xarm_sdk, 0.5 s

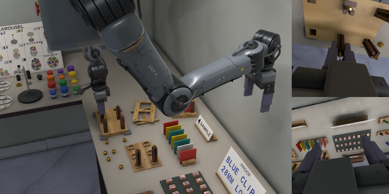R 546 -97 368, 0 0 -100, 0 -100 0, 94. L 93 429 83, 0 0 -100, 0 -100 0, 17. Base. Camera -82 -958 1035, 23 81 -54, 96 -29 -3
right.set_servo_cartesian([546.3, -97.0, 368.2, -180.0, 0.0, 0.0])
right.set_gripper_position(850)
left.set_servo_cartesian([93.2, 429.2, 83.3, -180.0, 0.0, -0.1])
left.set_gripper_position(155)
base.move(0.0, 0.0, 0.0)

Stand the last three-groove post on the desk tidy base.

right.set_servo_cartesian([546.2, -96.8, 368.3, -180.0, 0.0, 0.0])
left.set_servo_cartesian([93.3, 429.4, 74.3, -180.0, 0.0, -0.1])
left.set_gripper_position(290)
base.move(-0.1, -0.1, 0.0)
